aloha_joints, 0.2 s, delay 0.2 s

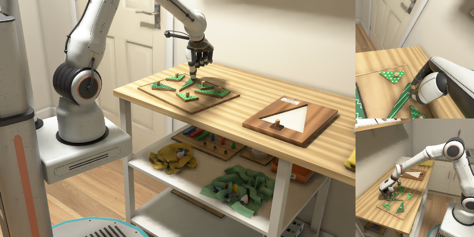R joints -7 23 103 33 34 -74, 676 168 45, 0 -1 -100, 76 65 0, 2, tips 21 48 176, 22 82 179, 9 62 106, -14 57 94, -30 56 84. Torso joints 430. Camera -398 -1090 639, 55 71 -44, 79 -61 1
[-0.127, 0.396, 1.789, 0.575, 0.586, -1.290, 0.02, 0.021, 0.048, 0.176, 0.022, 0.082, 0.179, 0.009, 0.062, 0.106, -0.014, 0.057, 0.094, -0.030, 0.056, 0.084, 0.430]

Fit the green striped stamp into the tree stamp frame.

[-0.127, 0.380, 1.781, 0.541, 0.607, -1.264, 0.00, 0.022, 0.057, 0.173, 0.023, 0.074, 0.176, 0.009, 0.061, 0.101, -0.014, 0.057, 0.090, -0.029, 0.056, 0.080, 0.430]
